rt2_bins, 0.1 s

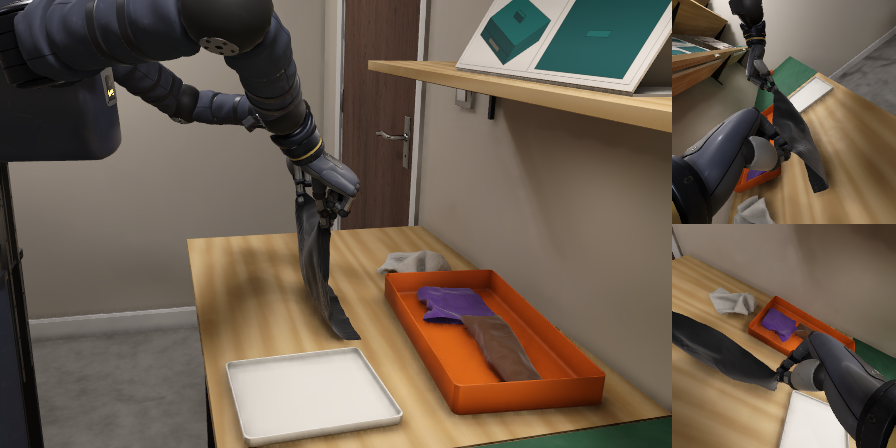R 474 -126 210, -9 26 -96, 100 3 -9, 0, tips 11 43 125, 17 52 126, 7 45 63, -10 42 56, -22 42 51. L 468 105 189, 2 -31 -95, -3 95 -31, 0, tips 10 -42 124, 18 -49 125, 6 -45 62, -10 -43 56, -22 -42 51. Base. Camera 265 -1173 520, 20 94 -28, 98 -20 2

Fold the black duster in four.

0 124 128 125 128 128 128 255 128 128 128 128 128 128 128 128 128 128 128 128 128 128 128 124 128 124 128 128 128 255 128 128 128 128 128 128 128 128 128 128 128 128 128 128 128 128 128 128
